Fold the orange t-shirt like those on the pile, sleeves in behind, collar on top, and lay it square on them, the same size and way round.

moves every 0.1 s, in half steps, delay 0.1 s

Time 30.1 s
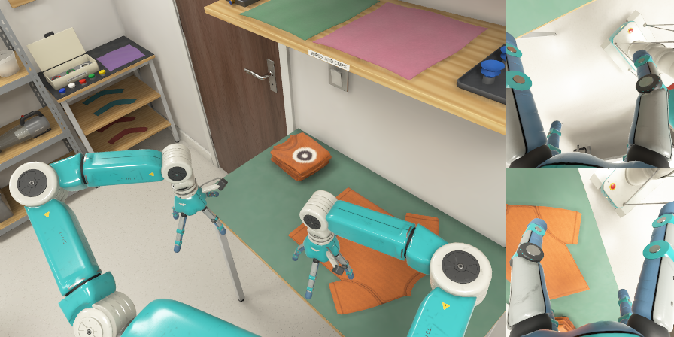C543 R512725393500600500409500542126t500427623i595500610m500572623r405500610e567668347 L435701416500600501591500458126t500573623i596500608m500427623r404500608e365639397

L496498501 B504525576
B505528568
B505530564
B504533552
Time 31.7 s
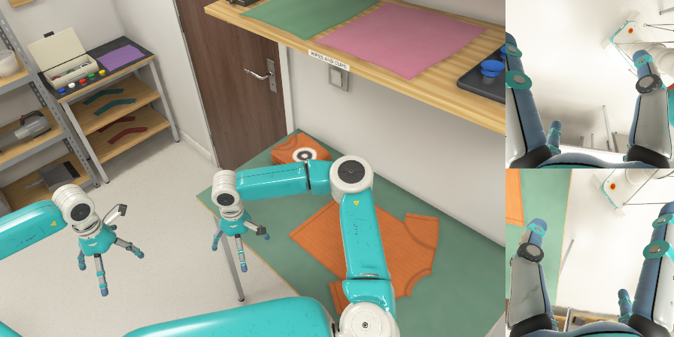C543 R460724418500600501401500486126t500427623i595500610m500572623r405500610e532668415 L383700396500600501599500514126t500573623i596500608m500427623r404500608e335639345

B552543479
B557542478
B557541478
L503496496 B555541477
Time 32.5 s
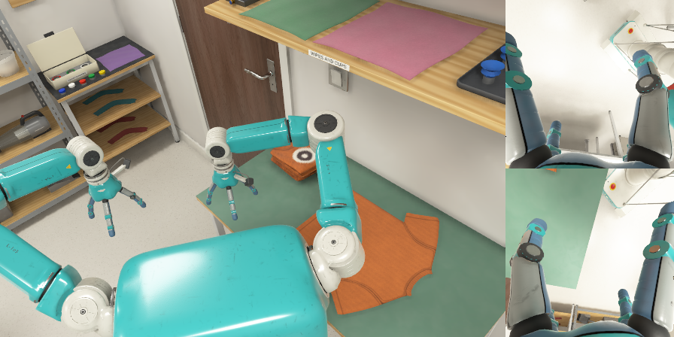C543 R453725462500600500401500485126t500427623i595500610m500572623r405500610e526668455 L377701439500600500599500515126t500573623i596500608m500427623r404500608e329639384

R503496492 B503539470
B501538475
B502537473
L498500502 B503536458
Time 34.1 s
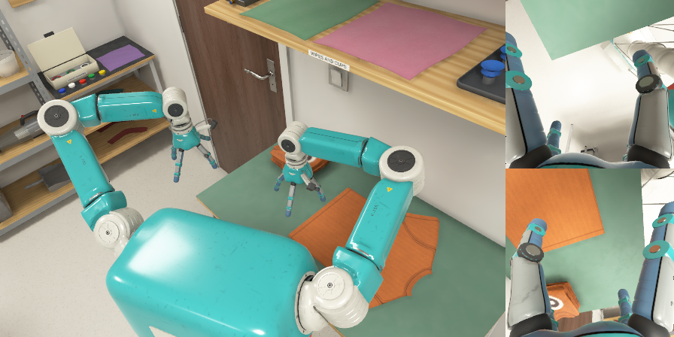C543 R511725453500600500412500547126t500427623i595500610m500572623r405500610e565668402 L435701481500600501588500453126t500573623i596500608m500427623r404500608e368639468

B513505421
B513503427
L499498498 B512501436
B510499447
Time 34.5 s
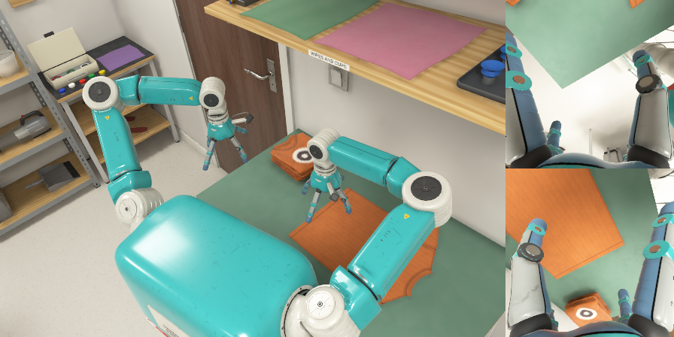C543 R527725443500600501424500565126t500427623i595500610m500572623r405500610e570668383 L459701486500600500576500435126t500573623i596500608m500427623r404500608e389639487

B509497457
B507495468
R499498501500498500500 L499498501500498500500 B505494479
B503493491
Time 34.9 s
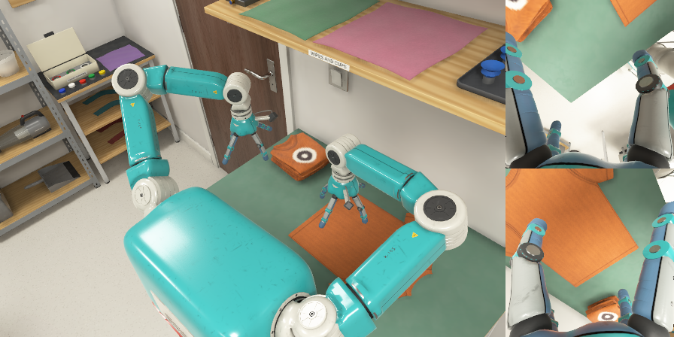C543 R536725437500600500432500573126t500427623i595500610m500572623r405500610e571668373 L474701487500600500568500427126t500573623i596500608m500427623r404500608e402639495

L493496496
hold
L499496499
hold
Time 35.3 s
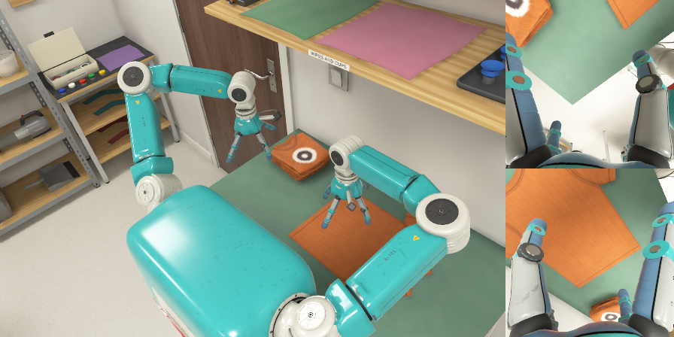C543 R537725436500600501432500573126t500427623i595500610m500572623r405500610e571668373 L474701487501600500568500427126t500573623i596500608m500427623r404500608e402639496

hold
hold
R497498492500506500500t500506500i502500498m500494500r498500498 L501502493500496500500t500494500m500506500 B500500500
R497500486500510500500t500512500m500488500 L505506488500490500500t500488500m500512500
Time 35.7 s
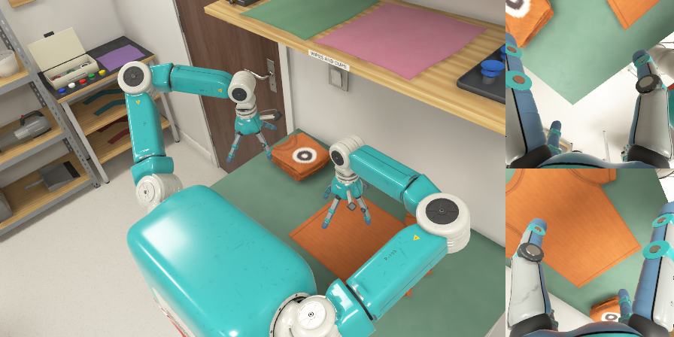C543 R537725437500600500432500573126t500427623i595500610m500572623r405500610e571668373 L474701487501600500568500427126t500573623i596500608m500427623r404500608e403639496

R496502480500514500500t500512500 L509510484500488500500t500488500m500512500
R493504478500516500500t500510499m500490499 L511512483500486500500t500490500m500511500
R492504476500520500500t500507500i502500498m500489500r498500498 L510516480500484500500t500493500m500511500
R493504475500522500500t500505500m500489500 L512518478500482500500t500495500m500511500
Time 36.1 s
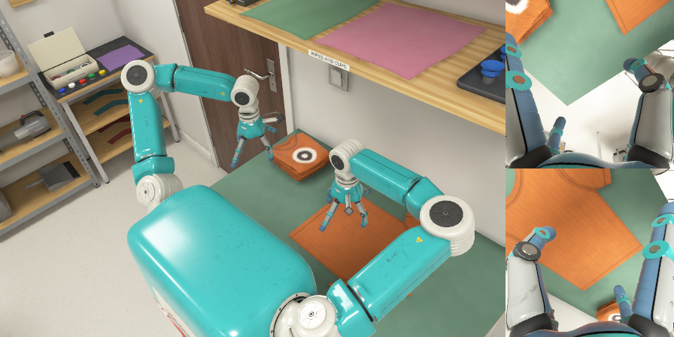C543 R536726432500600500441500580104t500441623i594500610m500559623r406500610e573668370 L477704484500600500575500434104t500559624i596500608m500441623r404500608e407638495

R493506472500522500500t500505500m500488500 L514520475500480500500t500495500m500511500
R492508468500524500500t500505500m500489500 L516520474500478500500t500495500m500511500
R492510468500526500500t500507500m500489500 L516522474500476500500t500493500m500511500
R492510468500528500500t500508500m500488500 L516524474500476500500t500492500m500512500
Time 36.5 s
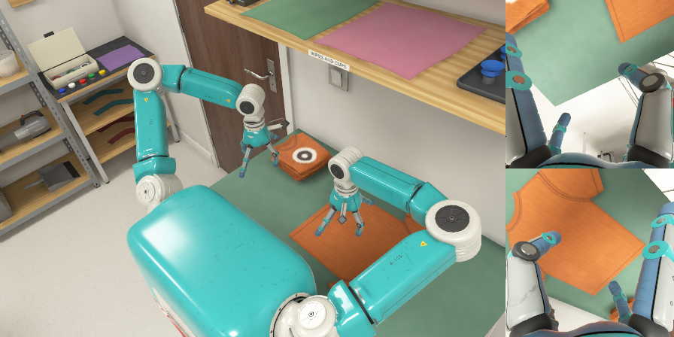C543 R534728426500600501456500590085t500448623i594500611m500546623r406500611e575668366 L480709479500600500584500446085t500552624i596500608m500454623r404500608e413636494

R492510468500530500500t500508500m500488500 L516526474500476500500t500492500m500512500
R490512466499530501500t500508500m500488500 L516528474500474500500t500492500m500512500e536488487
R491516465499532501500t500508500m500488500 L516530474500472500500t500493500m500513500
R491516465500534500500t500512500m500487500 L517532472501472499500t500488500m500513500
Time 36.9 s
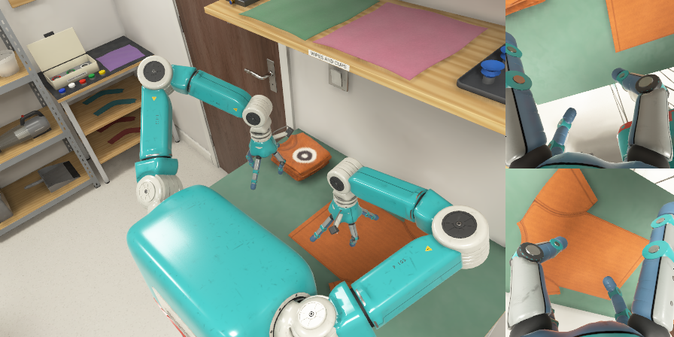C543 R533731420500600501474500597065t500456623i594500611m500534623r406500611e576668363 L483714474500600500592500461065t500544624i596500608m500465624r404500608e418635493

R490518466500534500500t500512500m500494500e504494484 L517534472500470500500t500488500m500512500
R490518466500534500500t500512500m500494500e502494486 L516534474500470500500t500487499m500506499
R492520468499536499500t500513500e507502487 L517536475500470500500t500487499m500504499
R493520469500536500500t500507497i501500499m500486495r499500499 L516536474500470500500t500496499m500507498
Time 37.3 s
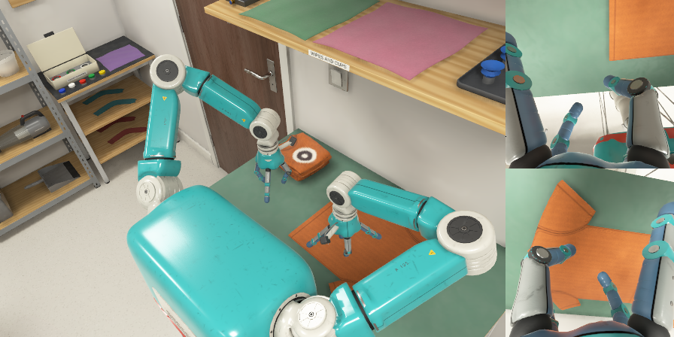C543 R531736412500600500503500600040t500471623i594500611m500524624r406500611e578667359 L488723468500600500599500485037t500529623i596500608m500479623r404500608e430634489

R492522471500536500500t500503500i502500498m500498500r498500498 L514536475500470500500t500488495i497500502m500521490r503500502
R492522471500536500500t500506498m500492497 L513538477500468500500t500496500i499500500m500501500r501500500
R490522472500534500500t500514495i500500499m500484492r500500499 L513538480501468499500t500498501i500500499m500496502r500500499
R492524473500534500500t500500501i503500497m500502500r497500497 L513538480501470499500t500501503
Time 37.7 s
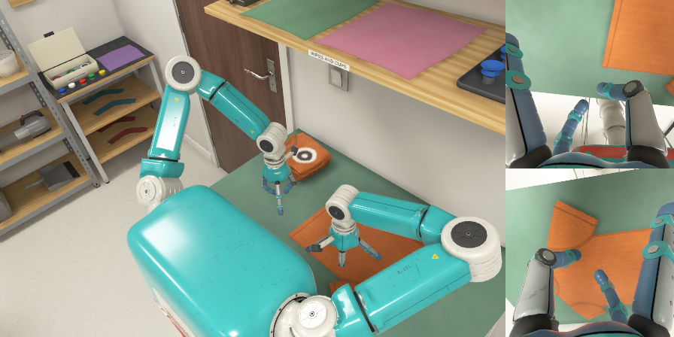C543 R529741406500600500529499596025t500479622i593500611m500516622r407500611e579669357 L491732463499600500600501508017t500519621i594500610m500489619r406500610e441634486

R493524475499536501500t500497502i502500498m500508503r498500498 L512538481500470500500t500495498i501500500m500507497r499500500
R493524475499536501500i504500496r498500498 L512538481500470500500t500499500i499500501m500497500r501500501
R493524478500534500500 L511538483500470500500i500500501r500500501
R493522480500532500500 L509536484500472500500m500493502
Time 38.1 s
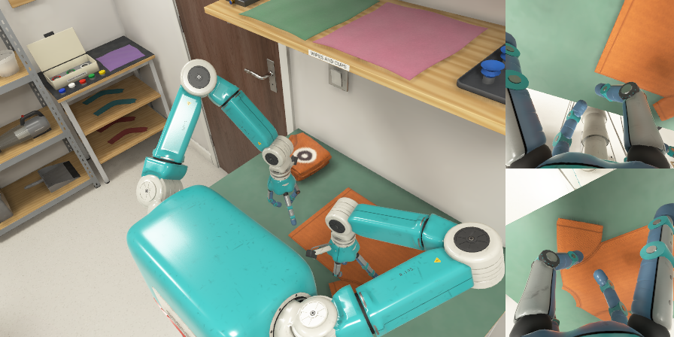C543 R528747401500600500553500585028t500479623i592500612m500520623r409500613e580673355 L495741459499600500595500530019t500518622i595500609m500486621r405500609e450636481

R492522482500524500500 L508534486500476500500t500501501i501500499r499500499
R494524483500518500500 L508536488500478500500
R495526485500514500500 L508534488501482499500
R495526485499512499500 L505534488501486499500
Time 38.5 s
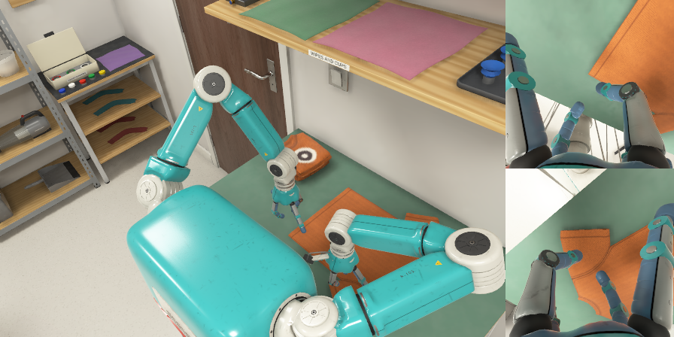C543 R527752398499600500567500574030t500478623i592500612m500521623r410500614e581676355 L497749456499600500588501547026t500520623i594500611m500480623r406500611e458639477

R495524485499510499500e500514506 L504532490500488500500i502500498r498500498
R495524487500510500500e499516504 L505532491500488500500i502500498r498500498
R495522490500510500500e501518501 L504528493499488499500i502500498r498500498e530514479
R497522492500510500500e501520501 L504526493500490500500i502500498r498500498e530514479
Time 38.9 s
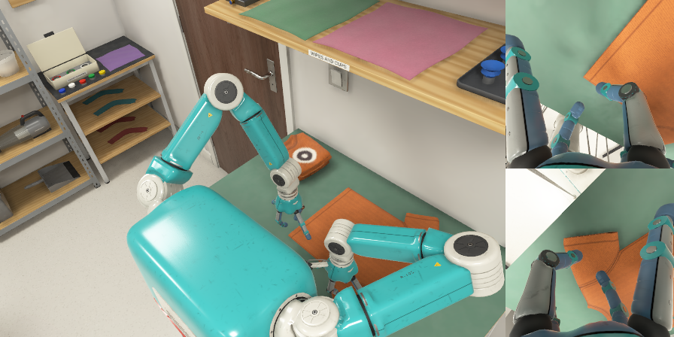C543 R526758395500600500572500569030t500478623i592500612m500521623r410500614e581679356 L498756454500600500584500554026t500520623i592500612m500480623r408500612e463642474

R498520493501508499500 L503524494501490499500i504500496r496500496
R495520493500508500500 L500524494500492500500
R497512494500506500500 L501516496500494500500
R498510496500506500500 L501514496500494500500
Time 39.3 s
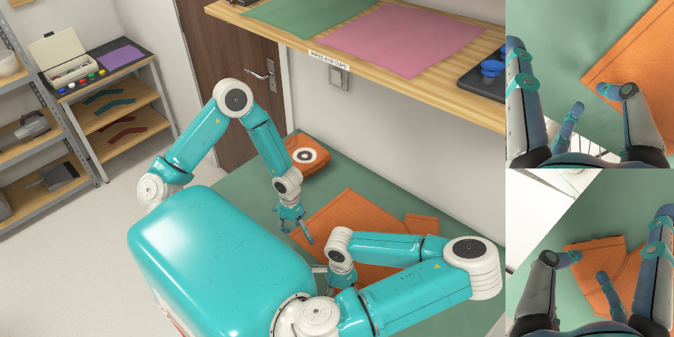C543 R526763394500600500577501564030t500478623i592500612m500521623r410500614e582684356 L499763453500600500580500561026t500520623i592500612m500480623r408500612e469646470

R498506496 L501508499
hold
hold
hold
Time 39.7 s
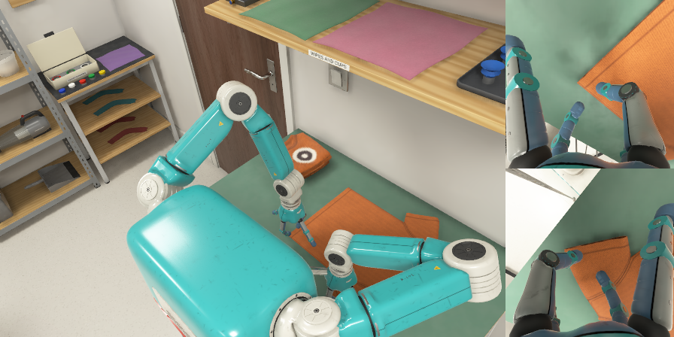C543 R526764393500600500578500562030t500478623i592500612m500521623r410500614e582685356 L499764453500600500578500562026t500520623i592500612m500480623r408500612e470647470

hold
hold
R499496499 L497494497
R499494499
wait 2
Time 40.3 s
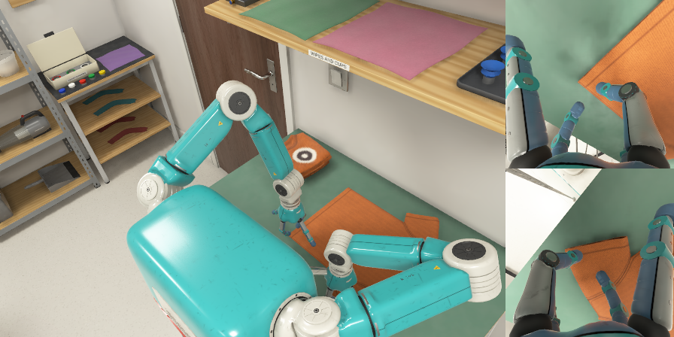C543 R526764393500600500578500562030t500478623i592500612m500521623r410500614e582684356 L499764453500600500578500562026t500520623i592500612m500480623r408500612e470646470

hold
R500502500 L500500500
R500506503 L503506500
R500512503 L504512498
R499516504 L506514500501498499500
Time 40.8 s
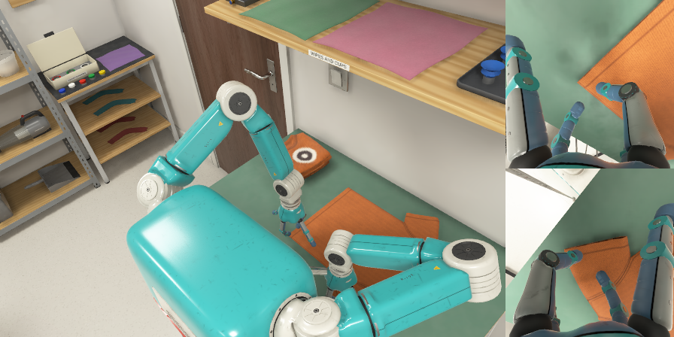C543 R526765394500600500578500562030t500478623i592500612m500521623r410500614e582686356 L499765453500600500578500562026t500520623i592500612m500480623r408500612e471648469

R499516504501498499500 L506514500
R499512504 L504514498
R500510503 L503510500
R500506500 L500506500
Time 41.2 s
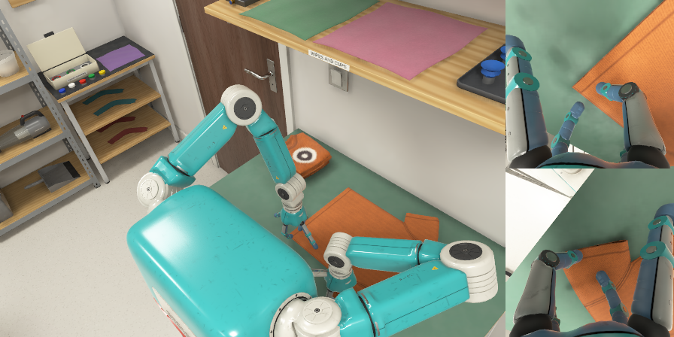C543 R526769395500600500578500563030t500478623i592500612m500521623r410500614e582688358 L501769453500600500578500563026t500520623i592500612m500480623r408500612e474650468

R499502499
R499502499 L499502499
R499502499
R499502499 L500502500
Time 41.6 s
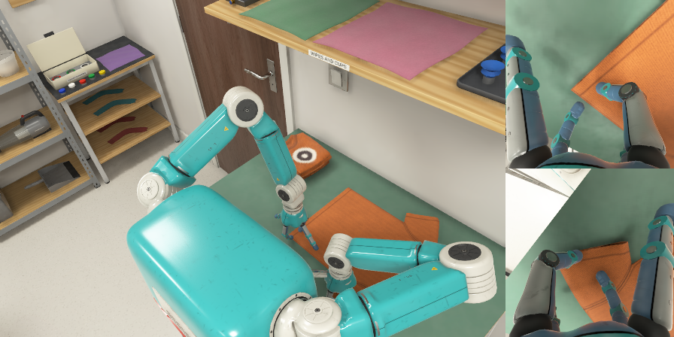C543 R526770395500600500578500563030t500478623i592500612m500521623r410500614e582689358 L501770453500600500578500563026t500520623i592500612m500480623r408500612e474651467

R499502499 L499502499
R500502500 L499502499
R500502500 L499502499
R499502499
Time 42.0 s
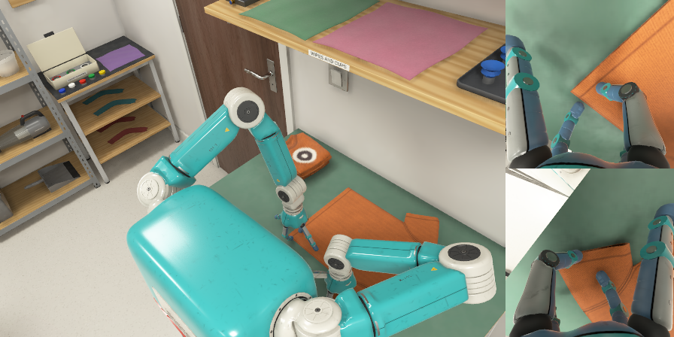C543 R526771395500600500578500563030t500478623i592500612m500521623r410500614e582690358 L501771453500600500578500563026t500520623i592500612m500480623r408500612e475651467

R499502499 L499502499
R499502499 L499502499
R499502499 L499502499
L499502499
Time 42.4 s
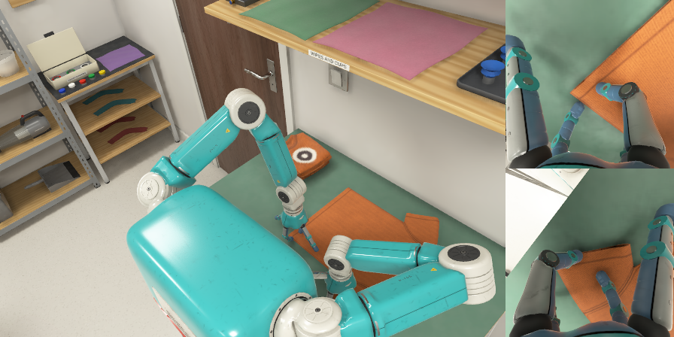C543 R526772395500600500578500563030t500479623i592500612m500521623r410500614e581690358 L501772453500600500578499563026t500520623i592500612m500480623r408500612e475652467

hold
R500502500
hold
Rm500501500
hold
Rt500499501
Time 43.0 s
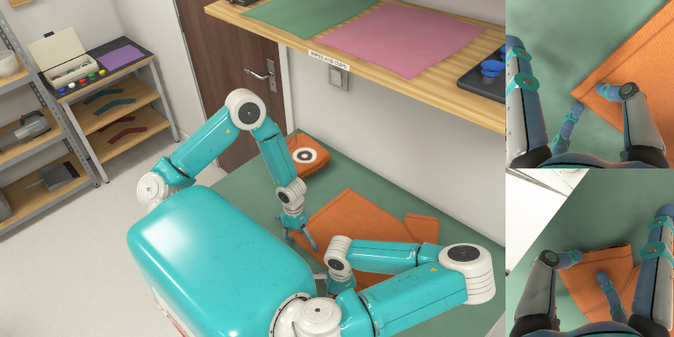C543 R526772395500600500578500563029t500479623i592500612m500522623r410500614e581690358 L501772453501600501578499563026t500519623i592500612m500480623r408500612e475652466

Lt500501501
Rt500504500m500496500r494500495 Lt500496500m500504500
hold
Rt500505500 Lt500496500
Rt500504500m500496500 Lt500496500m500504500
Rt500504501m500496501 L497502500t500497501m500504501
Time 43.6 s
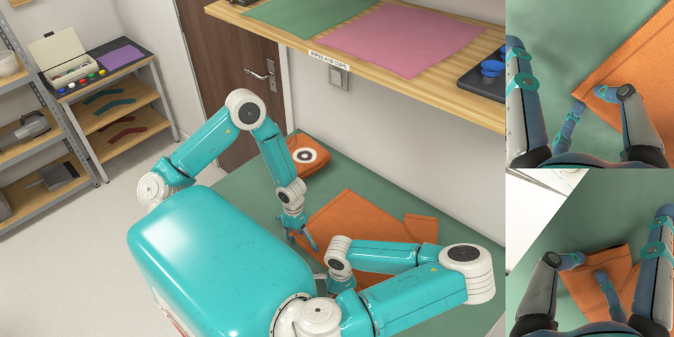C543 R526772395500600500578500563022t500483623i592500612m500518623r405500610e581690358 L501772453501600501578499563019t500515622i592500612m500483623r408500612e475652466

R500502497t500504501 Lt500497501m500504501
Rt500504501m500496501 Lt500497501m500505500
Rt500504500m500495500 Lt500496501m500506500
R500504500t500504500m500495500 Lt500496500m500506499
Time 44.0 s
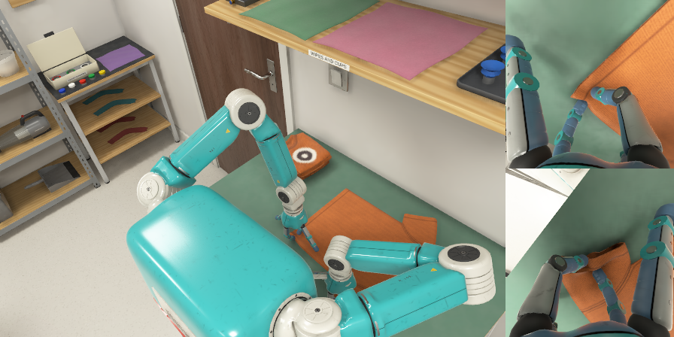C543 R526772395500600500578499563011t500489623i592500612m500514623r404500609e582690358 L501772453501600501578499563009t500510623i592500612m500488624r408500612e475652467

Rt500504500m500495500 L497504497t500496500m500506499
R499502499t500504500m500495500 Lt500495500m500506499
Rt500503501 Lt500501501
Rt500504500m500495500 L496502499t500501500m500504500
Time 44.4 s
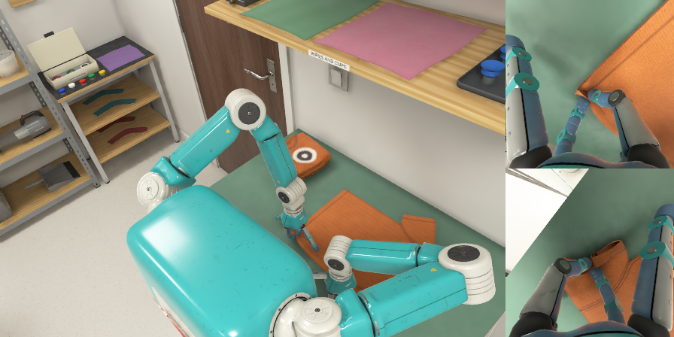C543 R526772395500600500578499563001t500494623i592500612m500509623r404500609e581690358 L501772453501600501578499563001t500506623i592500612m500491624r408500612e475652466

Rt500501500m500498499 Lt500487492i503500498m500520487r497500498
Rt500512492i503500498m500480488r501500501 Lt500476482i501500500m500533471r499500500
Rt500524481i501500500m500466471r504500503 Lt500468473i497500502m500540456r503500502
R501502499t500531473i497500502m500459457r506500505 Li494500504r506500504
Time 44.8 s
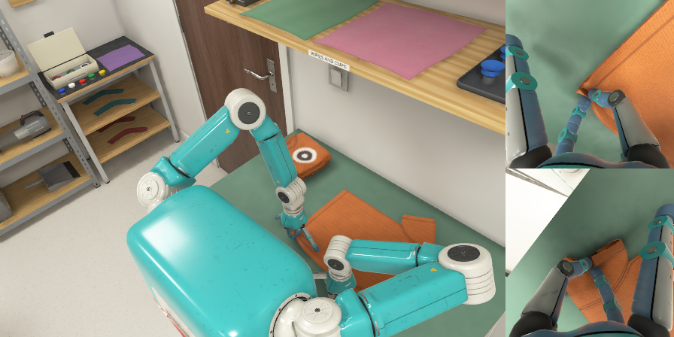C543 R526772395500600500578499563000t500495623i593500611m500508623r404500609e581690358 L501772453501600501578499563000t500507623i593500611m500494623r407500611e475652467

Rt500530473i494500504r506500505 Li494500504m500539457r506500504
Ri494500504m500460458r505500504 Li497500502m500539458r503500502
Ri497500502r505500504
R500502500r505500504 Li501500499r499500499
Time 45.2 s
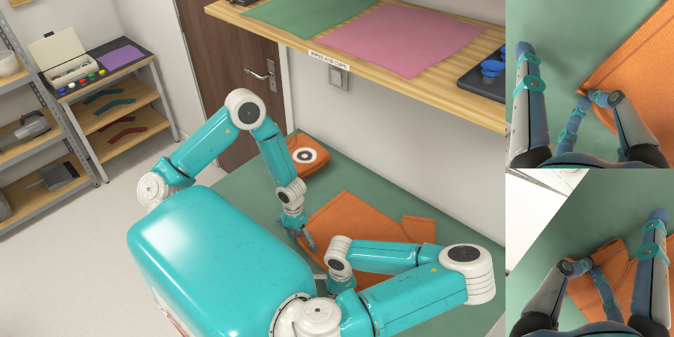C543 R526772395500600500578500563000t500495623i585500618m500507623r411500614e582690358 L501772453501600500578499563000t500507623i583500619m500494623r417500619e475652467

Ri501500499r505500503
R500504500r503500502
hold
R499502499r503500502
Rr503500501
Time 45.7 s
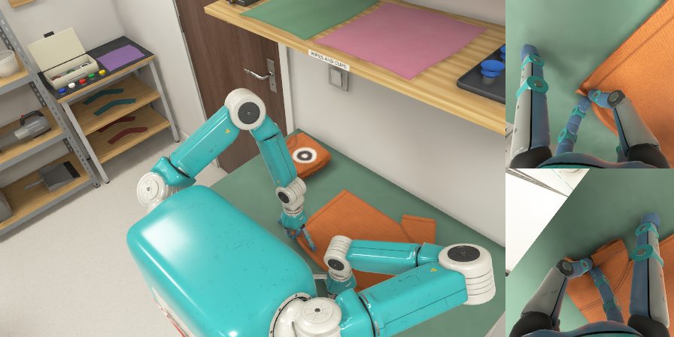C543 R526772395500600500578499563000t500495623i581500620m500507623r416500618e581690358 L501772453501600500578499563000t500507623i581500620m500494623r419500620e475652467

Rr502500501
Rr501500500
Rr503500502
hold
Rr504500502
Rr501500500
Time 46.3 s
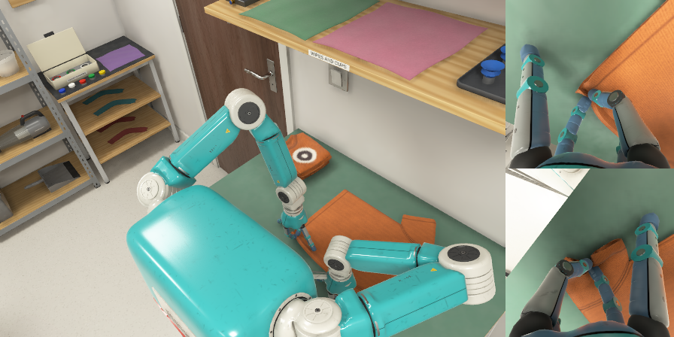C543 R526772395501600500578499563000t500495623i581500620m500507623r422500621e581691358 L501772453501600500578499563000t500507623i581500620m500494623r419500620e475652467

hold
Rr501500500
Rr502500501
R500500500r503500501 L499502501499500501500
R500494500499500501500 L499500501497500503500
R501488501 L500496500497500503500
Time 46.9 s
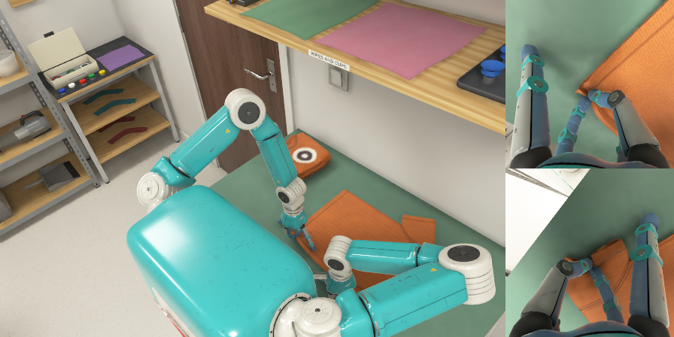C543 R526771395500600500578500563000t500495623i581500620m500507623r424500622e581690358 L501772453500600500578500563000t500507623i581500620m500494623r419500620e475652468

R503482503500502503500 L500490500499500504500
R503476500499502504500 L500486500497500506500
R501474501497500503500 L500486500495500506500
R500474503497500503500 L501486501496502504500
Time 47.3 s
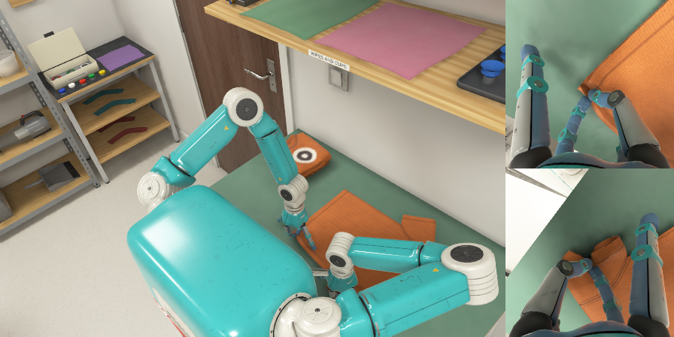C543 R527768395498600499578502562000t500495623i581500620m500507623r425500622e582687356 L501770453496600498578504563000t500507623i581500620m500494623r419500620e472653473

R503476503497500503500 L501486501496502504500
R503478500497500503500 L501486499
R501480501 L500488500497500503500
R500486500499500501500 L500492500
